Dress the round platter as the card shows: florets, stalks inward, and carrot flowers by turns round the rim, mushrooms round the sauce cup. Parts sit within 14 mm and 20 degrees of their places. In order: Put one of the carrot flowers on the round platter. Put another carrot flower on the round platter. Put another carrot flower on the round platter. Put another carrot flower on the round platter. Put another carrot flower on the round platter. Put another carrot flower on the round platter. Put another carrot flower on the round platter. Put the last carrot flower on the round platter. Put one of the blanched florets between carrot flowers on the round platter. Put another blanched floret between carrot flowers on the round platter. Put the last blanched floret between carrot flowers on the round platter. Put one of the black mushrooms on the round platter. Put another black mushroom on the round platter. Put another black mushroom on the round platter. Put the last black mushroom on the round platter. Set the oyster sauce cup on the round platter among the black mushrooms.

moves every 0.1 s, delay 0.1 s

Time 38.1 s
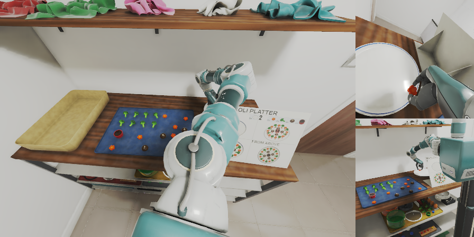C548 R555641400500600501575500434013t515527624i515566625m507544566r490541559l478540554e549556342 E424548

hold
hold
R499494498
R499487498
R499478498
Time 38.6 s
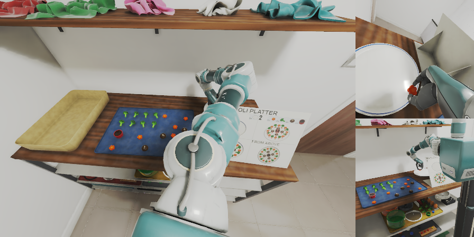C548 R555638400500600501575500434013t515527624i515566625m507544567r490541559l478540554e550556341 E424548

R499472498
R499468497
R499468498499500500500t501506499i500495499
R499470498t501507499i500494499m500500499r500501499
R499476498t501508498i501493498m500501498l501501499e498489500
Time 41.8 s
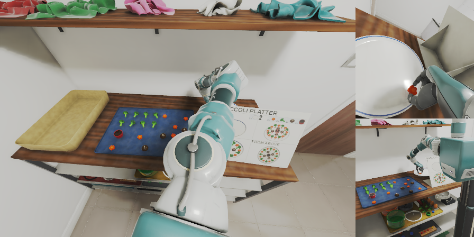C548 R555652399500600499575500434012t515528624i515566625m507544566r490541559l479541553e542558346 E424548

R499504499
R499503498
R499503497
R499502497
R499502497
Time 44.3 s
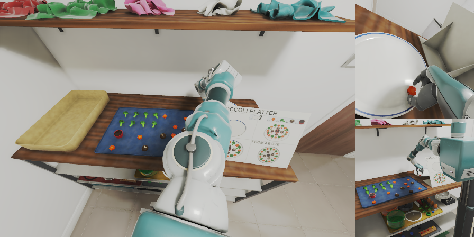C548 R555655399500600500576500435019t515523624i515571626m507544566r490542559l478541553e538558348 E424548

R495479496499498500500m500500506r500498504l500498503
R488477496498493501500m500500505r500498504l500500502
R479478497497487502500m499500504l500500502
R468480498496481502500r500500502
R459484498495475503500r500500502l500500502
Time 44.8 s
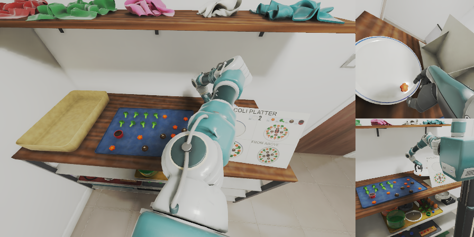C548 R547644399498600496586500449024t515520624i515575626m506544574r490540564l478539557e544553345 E424548

R451491498493470503500
R448496499493468502500l501500502
R446499499492467501500
R446500499492467500500
R445501498492467500500
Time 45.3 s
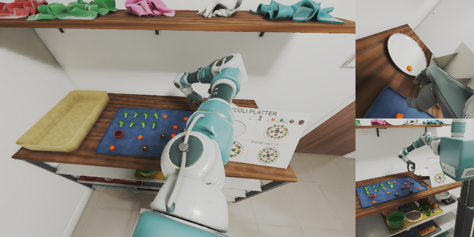C548 R521642398501598482600500505024t515520624i515575626m506544574r490540566l479539559e539553347 E424548

R445501498493467499500
R446503498493467498500
R446505498493467497500
R445507498494467496500
R447508498495468495500
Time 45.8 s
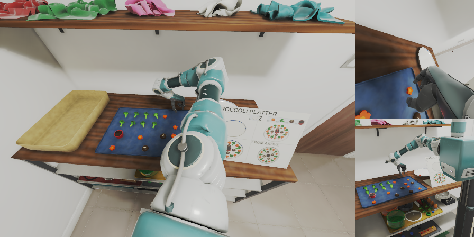C548 R496644397517595475583500556024t515520624i515575626m506544574r490540566l479539559e529556351 E424548

R451509497496471495500
R458509497496474496500
R468508497497480497500
R478507498499486498500
R489505498500493499500
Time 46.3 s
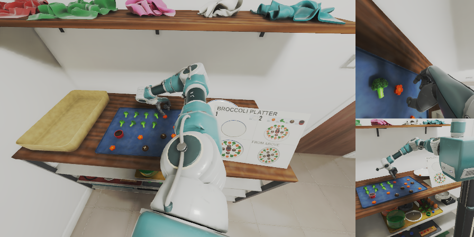C548 R474649397536591481548500588024t515520624i515575626m506544574r490540566l479539559e513563354 E424548

R496503498500497500500
hold
hold
R501499499
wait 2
R502499500
hold
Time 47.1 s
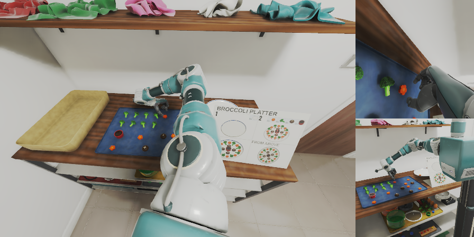C548 R473650397536591481545500589024t515520624i515575626m506544574r490540566l479539559e512564354 E424548

hold
R501500499
hold
Rt500499500
R499505498
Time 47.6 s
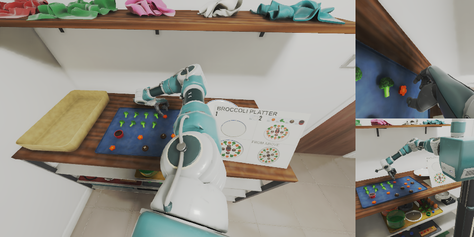C548 R473650397536591481545500589024t515520624i515575626m506544574r490540566l479539559e512564354 E424548

R498511498500499500500
R498515498t500499500
R499515498
R500514498501500500500
R501511499i500501500
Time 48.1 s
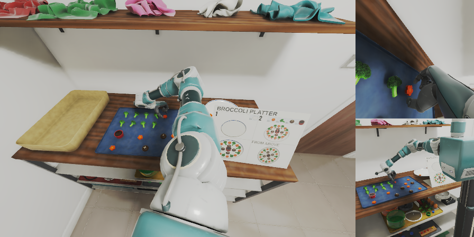C548 R472657397537591481545500590025t515519624i515575626m506544574r490540566l479539559e509566354 E424548

R501506499
hold
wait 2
Rt501505500i500495500
Rt501510500i500489500
Rt501512500i500487500
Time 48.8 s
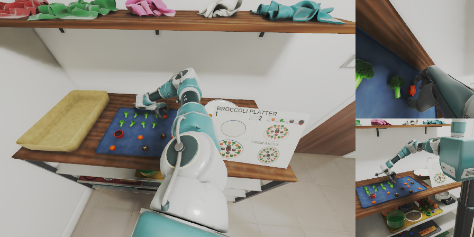C548 R472659397537591482545500589021t514522624i515573626m506544574r490540566l479539559e507568355 E424548

Rt501502500i500496499
Rt501507499i501491498m500500499r500501499l500500499
Rt502510498i502488497m500500497r500500497l500500497
Rt502512497i502488497
Rm500500497r500500497
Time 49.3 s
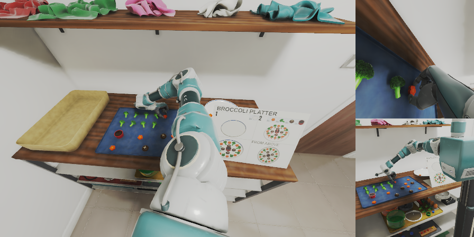C548 R472659397537591482545500589012t514527624i515566625m506544572r490540564l479540558e507568354 E424548

R501499498t502512497i501489497m500500497r500500497l501501498
R501495498m500500497l501501498
R501489498t502509498i501491498m500500497r500500497l501501498
R503481498500501500500t501506499i501495499m500500497r500501497l500500498
R508476498500503500500t501505499i501496499m500500497l500500498
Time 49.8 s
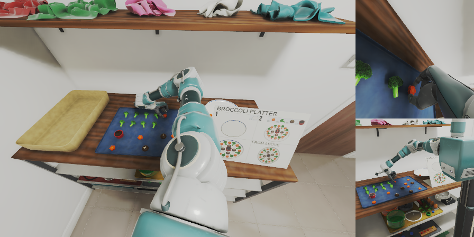C548 R472656397537591482545500590011t515528624i515565625m506544568r490540560l479541554e509567354 E424548

R516474497500507500500t500505499r500501499
R527475496500511500500m501500500r500501500
R539478496500516500500i500494499m500500501l500500501
R550483495500521500500
R558490494499524500500e530489494
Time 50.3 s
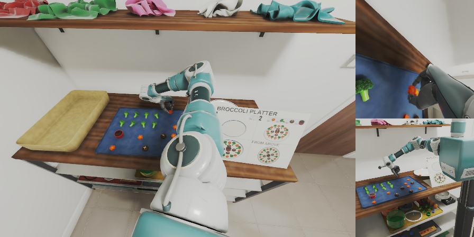C548 R488643396531591474564499576012t515528624i515566625m506544566r490541559l478541554e522559353 E424548

R561496494499526500500t500507499i501493499e531491493
R563498494500527500500t500506499i501494499m500500499r500501499l501500499e528491492
R562498494500527500500t500507498i501493498e526491491
R563499493500526500500t501505499i501495499
R562499493500526500500m500500501r500500501
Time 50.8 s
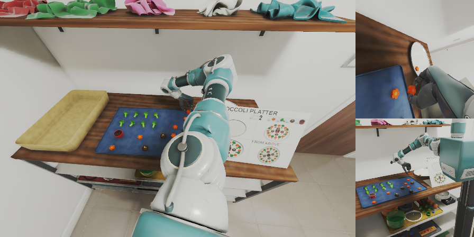C548 R519642392515591462592500538012t515528624i515566625m506544565r490542558l479541553e538553348 E424548

R561499493500525500500l500500501
R555499494500523500500
R546498495500519499500
R535498496500515499500t500505499e506503497
R523499496500510500500e504504498
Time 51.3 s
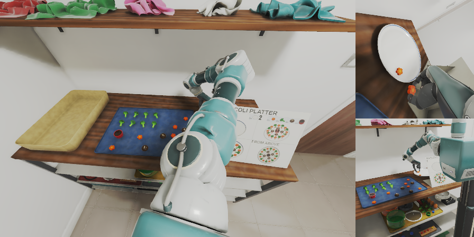C548 R545641390500591459600500501012t515528624i515566626m506544566r490542559l479541554e545550344 E424548

R512499497500505500500m500500501
hold
hold
hold
hold
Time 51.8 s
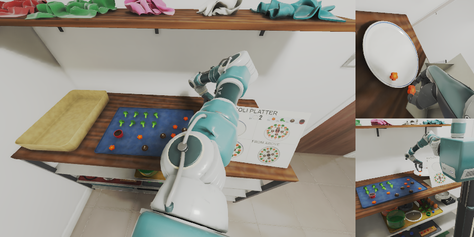C548 R548641390498591459600500496012t515528624i515566626m506544567r490542559l479541554e546550343 E424548

hold
R499500498
R498500498
R498500498
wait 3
B494499499
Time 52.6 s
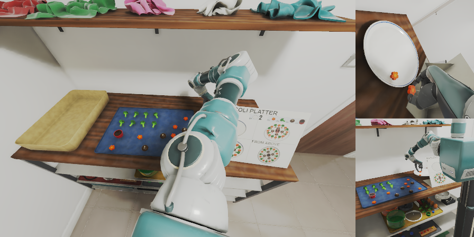C548 R548641390499591459600500496012t515528624i515566626m506544567r490542559l479541554e546550343 E424548

B482498497
B468497494
B457496491
B451495490
B450495490
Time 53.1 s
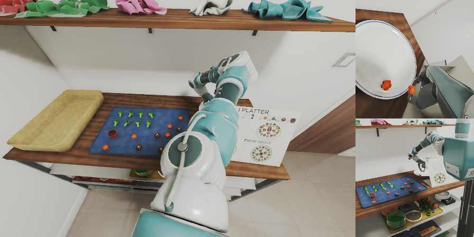C548 R549641389499591459600499496012t515528624i515566626m506544567r490542559l479541554e547550343 E424548

B455495492
B465496494
B478498496
hold
hold
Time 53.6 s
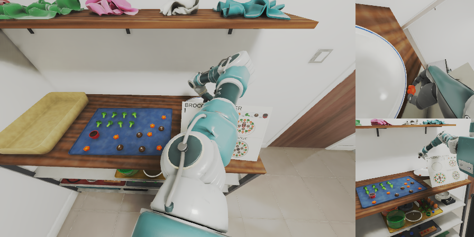C548 R547642390498591459600500496012t515528624i515566626m506544567r490542559l479541554e544550344 E424548

hold
hold
hold
hold
hold
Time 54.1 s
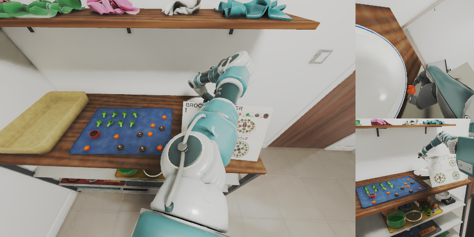C548 R548641389499591459600500496012t515528624i515566626m506544567r490542559l479541554e546550343 E424548

hold
hold
R500506499
R501513499
R501516500
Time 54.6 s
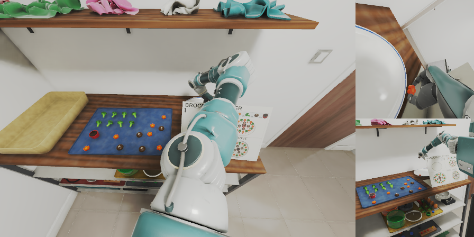C548 R548643390499591459600500496012t515528624i515566626m506544567r490542559l479541554e544551344 E424548

R501516500
R501517500
R501517500501500500500
R501515500
R500514499
